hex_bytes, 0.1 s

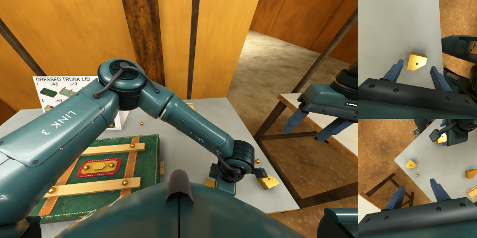R 334 246 199, 0 100 -2, -94 0 35, 65. L 140 467 134, 0 100 0, -33 0 -94, 70. Base. Head 0 45. Camera 548, 0 71 71, 100 0 0

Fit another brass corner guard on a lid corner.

80080080080080080068F8008008008008008005D1800800800800800
